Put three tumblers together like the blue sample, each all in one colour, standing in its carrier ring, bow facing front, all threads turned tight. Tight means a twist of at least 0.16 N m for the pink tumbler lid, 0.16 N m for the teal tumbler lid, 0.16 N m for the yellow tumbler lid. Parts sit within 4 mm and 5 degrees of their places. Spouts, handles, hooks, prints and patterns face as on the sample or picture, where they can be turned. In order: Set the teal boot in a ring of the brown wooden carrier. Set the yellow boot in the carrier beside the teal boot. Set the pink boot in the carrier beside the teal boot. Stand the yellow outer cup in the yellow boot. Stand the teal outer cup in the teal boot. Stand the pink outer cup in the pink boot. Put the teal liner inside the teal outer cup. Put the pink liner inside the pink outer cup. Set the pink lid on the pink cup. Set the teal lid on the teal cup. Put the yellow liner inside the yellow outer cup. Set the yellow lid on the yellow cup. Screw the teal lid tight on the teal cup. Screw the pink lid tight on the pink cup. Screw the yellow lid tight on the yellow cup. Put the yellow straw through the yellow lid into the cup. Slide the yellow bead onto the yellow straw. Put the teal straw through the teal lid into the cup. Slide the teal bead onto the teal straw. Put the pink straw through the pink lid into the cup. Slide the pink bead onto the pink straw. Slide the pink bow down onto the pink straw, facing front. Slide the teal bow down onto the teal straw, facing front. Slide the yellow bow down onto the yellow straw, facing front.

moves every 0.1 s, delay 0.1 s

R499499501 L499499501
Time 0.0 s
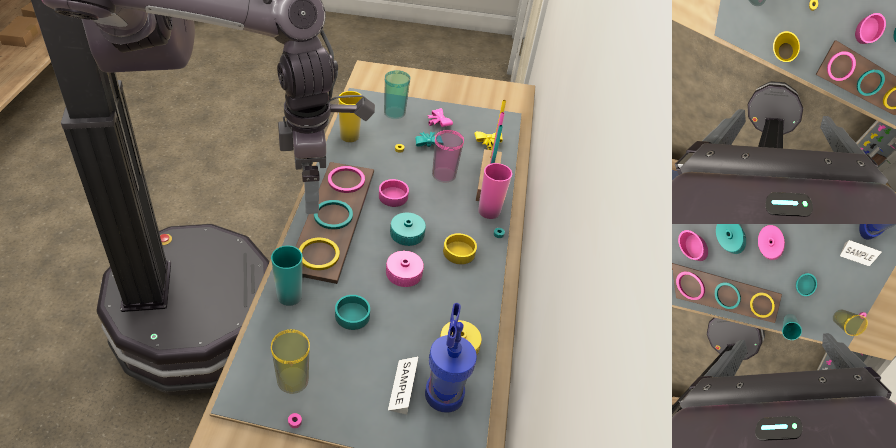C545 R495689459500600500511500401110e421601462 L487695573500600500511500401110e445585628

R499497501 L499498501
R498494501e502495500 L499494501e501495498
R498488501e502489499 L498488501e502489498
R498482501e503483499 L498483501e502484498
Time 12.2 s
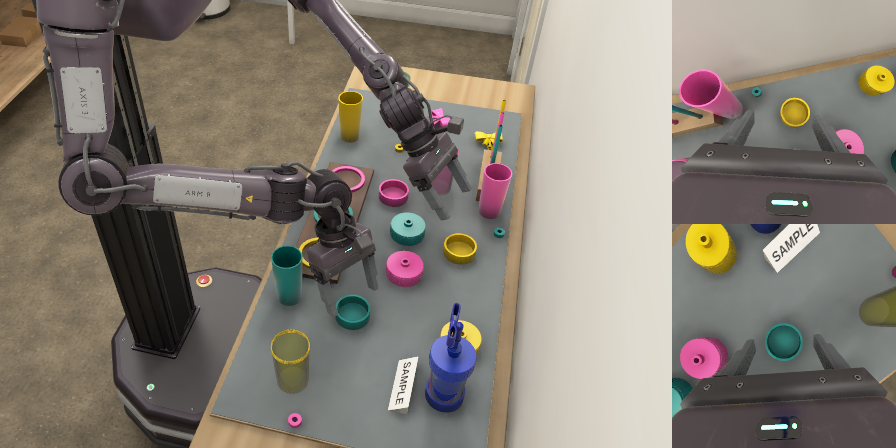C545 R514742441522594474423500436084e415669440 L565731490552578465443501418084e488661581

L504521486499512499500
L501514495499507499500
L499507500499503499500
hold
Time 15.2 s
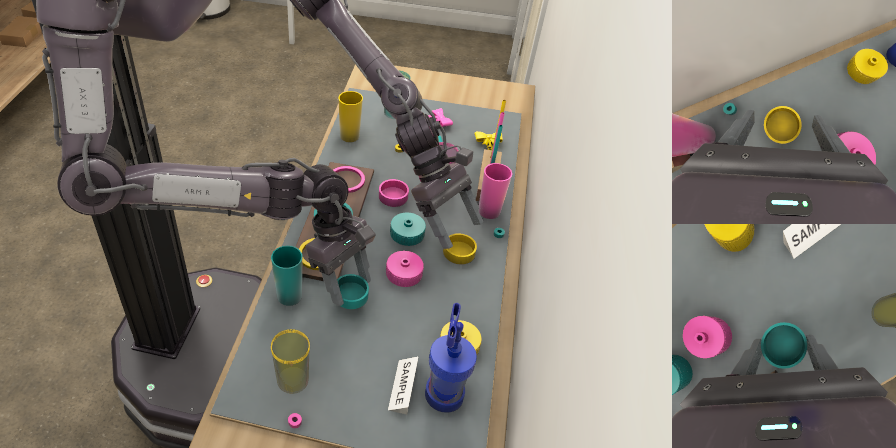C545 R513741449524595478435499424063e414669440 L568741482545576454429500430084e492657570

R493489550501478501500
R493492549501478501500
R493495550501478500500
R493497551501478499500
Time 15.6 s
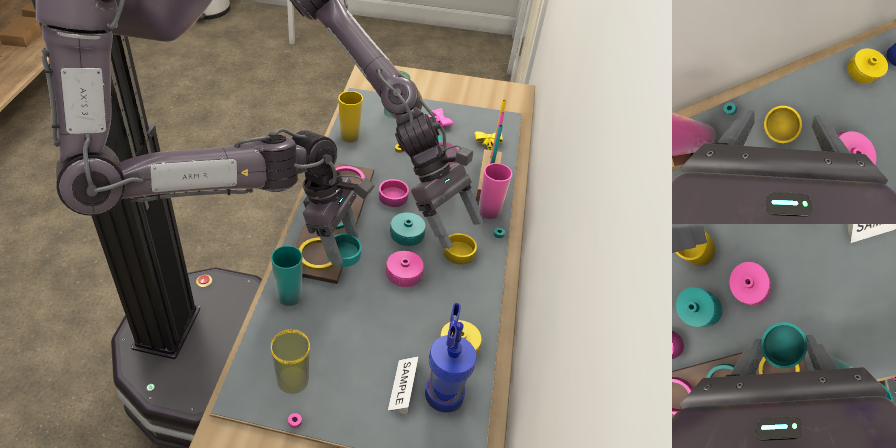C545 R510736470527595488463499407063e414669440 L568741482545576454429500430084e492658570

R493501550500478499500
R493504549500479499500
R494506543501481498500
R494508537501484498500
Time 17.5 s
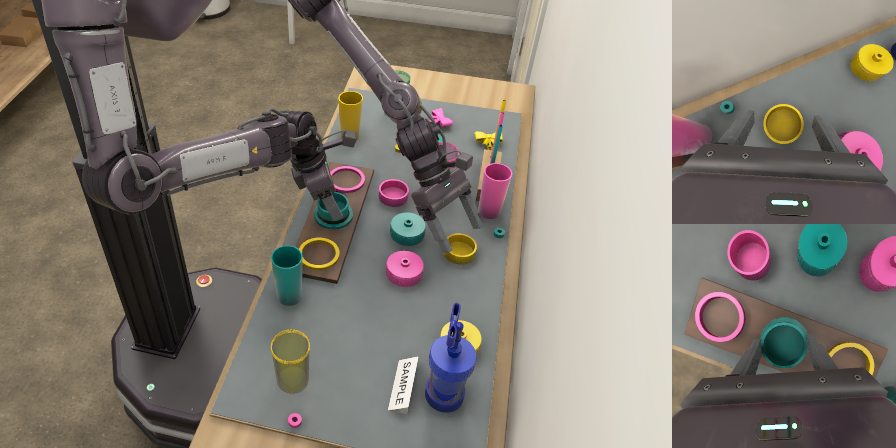C545 R505744506534594507521499402063e426668439 L569745482545576454428500430084e492657565

R499507500 L499509501
R499506500
R499504501
hold
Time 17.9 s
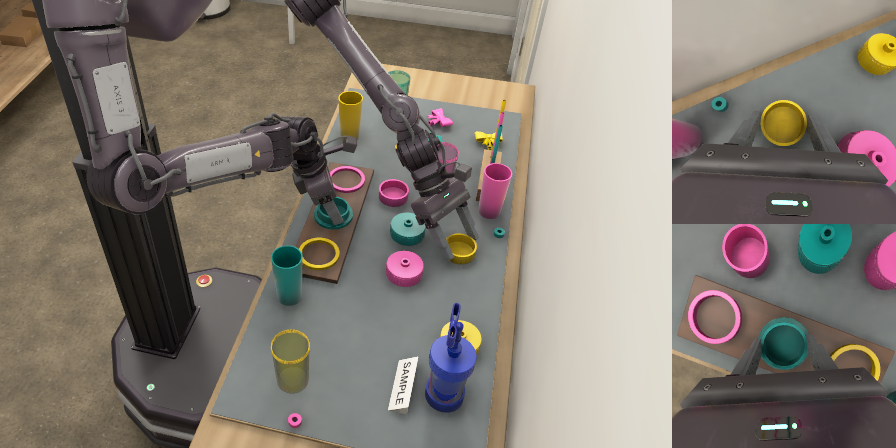C545 R505748506534594507521500402063e428668439 L569750482545576453428500431064e491655559

hold
hold
hold
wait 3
L498498501
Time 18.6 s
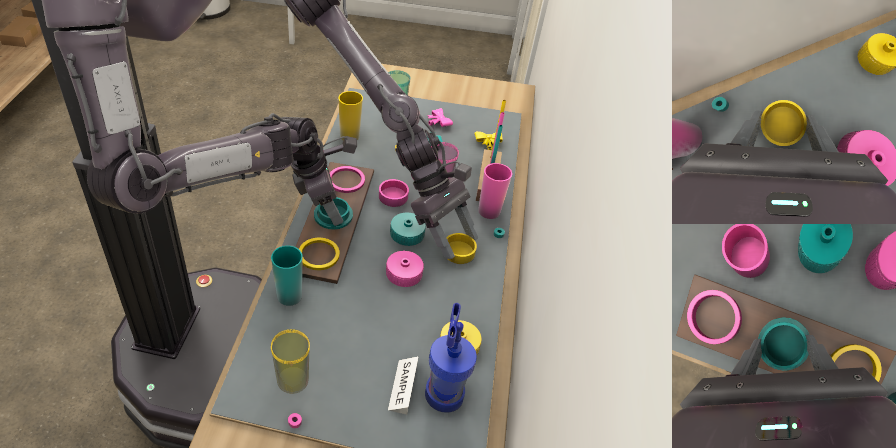C545 R505748506534594507521500402063e428668439 L569750482545576454428500431063e491655559

hold
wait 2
R499500501500500500512
hold
hold
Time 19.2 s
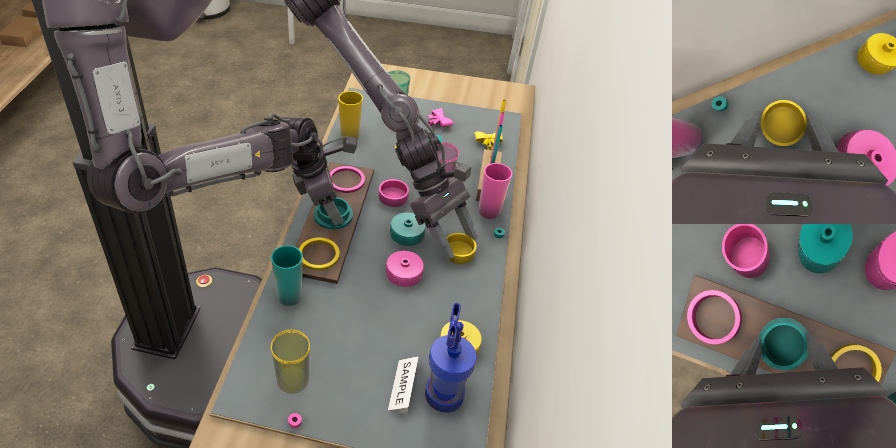C545 R505748506534594507521499402063e428668439 L569750482545577454428500431063e491655560

hold
hold
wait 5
R499498500
R499490500
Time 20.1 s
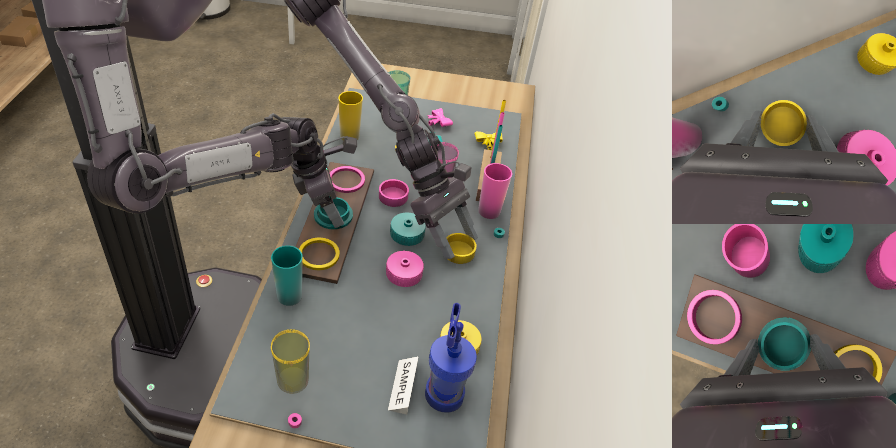C545 R505748506534594507521500402075e428668439 L569750482545577454428500431063e491655560

R500480498500501499500
R502469491499505499500
R503463481498510498500 L498496501
R505465470498511497500 L496489501
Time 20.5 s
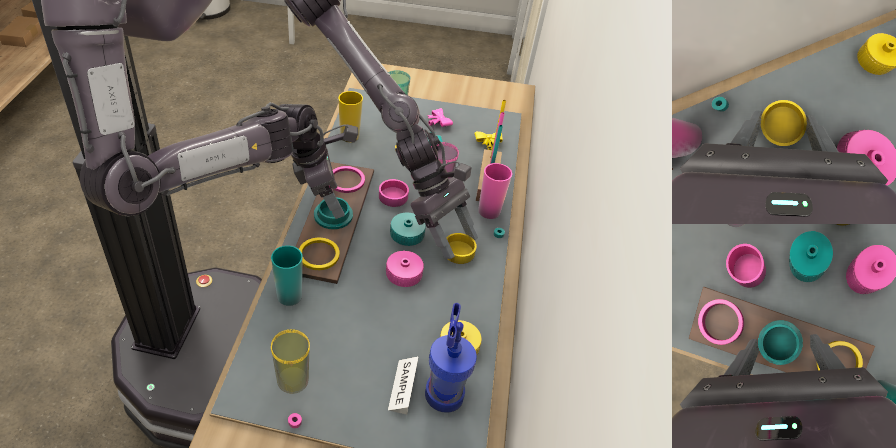C545 R506737503535593504516499401075e425668438 L569750482545576454428500431063e491655560

R508471460499512497500 L492480501500501500500
R509477454499512497500 L479475500500503500500
R509482452498512496500 L464474499500505500500e494509538
R509486451498511496500 L453479498500506500500e491508535
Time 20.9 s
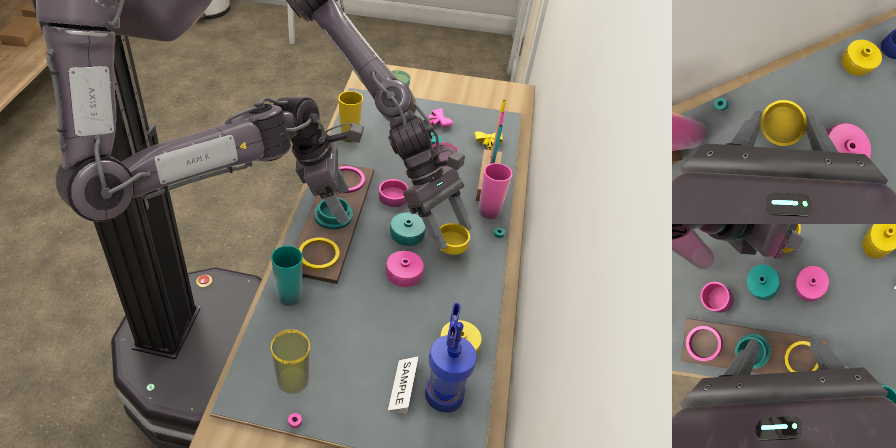C545 R510725484540592496498497400075e418666433 L562741481543577453426500433063e490659571

R509488450499511496500 L448485497500506500500e488508528
R509490449499511496500 L446490496500506500500e486508523
R510492450499511495500 L446492496500506500500e487507519
R510494450499512495500 L446495497499506500500e487506516
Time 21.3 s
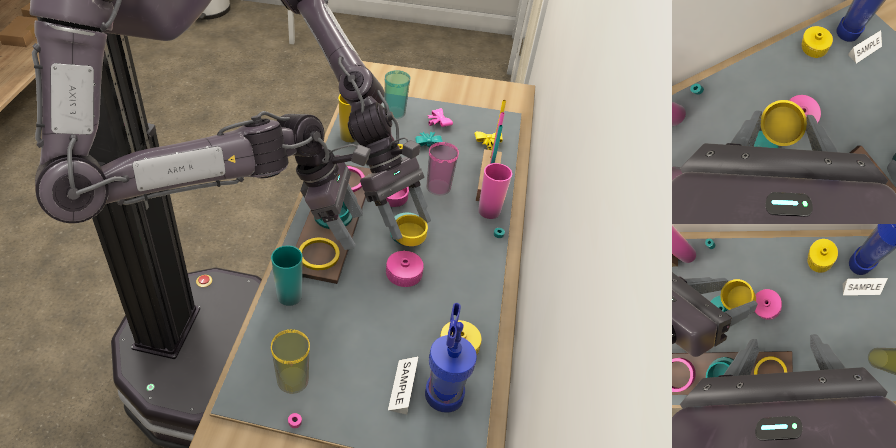C545 R515721462544589488481496402075e411663429 L540735480539577449420500440063e484663585

R510494449499511495500 L446498497499506500500e487505514
R510495449499511495500 L446501498500506500500
R510496450499511495500 L447503498500506500500
R509496454499510495500e501495492 L452506498500505500500
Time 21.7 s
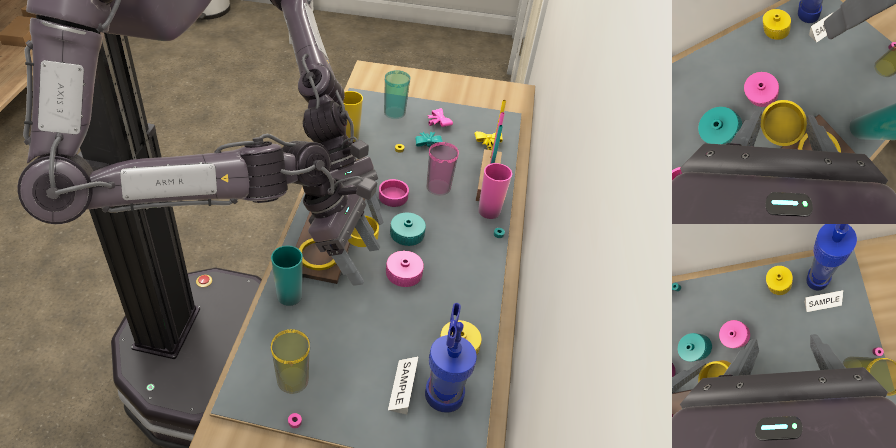C545 R520719439548585479464497407075e408660426 L516735478534577446415500447063e478665591

R507496460500509495500e502495492 L459509498499504500500
R505497471500506496500 L470510498499504500500
R503498482499504498500 L478511499500503500500
R502498492499502499500 L487510501500502500500
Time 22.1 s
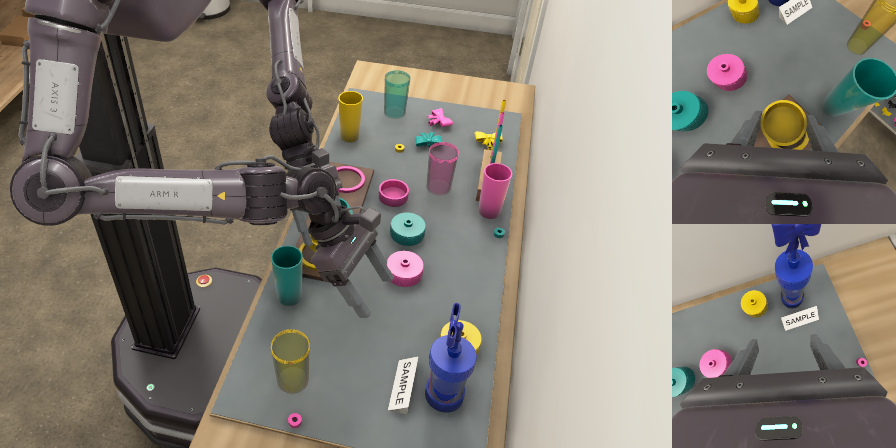C545 R523718423550582474453500412075e408658423 L500739476531576443412500453063e474667593

R500499499 L493509501
L497505501
hold
L499500502
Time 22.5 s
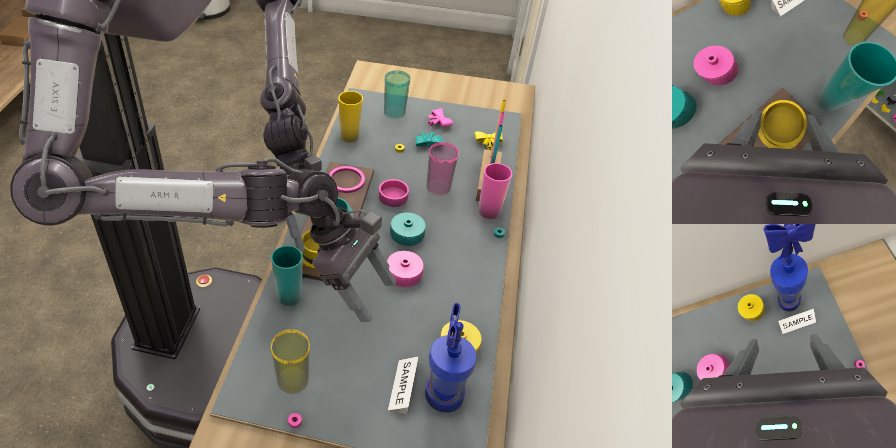C545 R524718422550582473452500412075e409658422 L497742476530576443411500454063e472668592

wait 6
L500500501
hold
L500500500
hold
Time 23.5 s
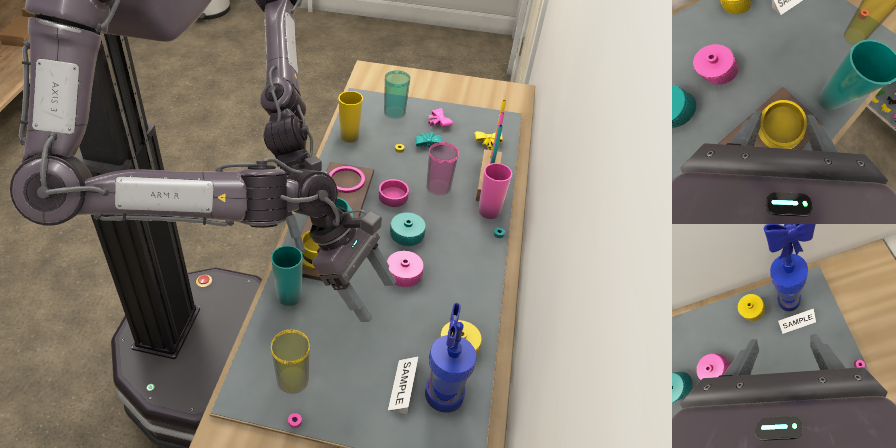C545 R524718422550582473452500412075e409658422 L497743476530577443411500454063e472668592

hold
L500501501
L501503502
L500505501
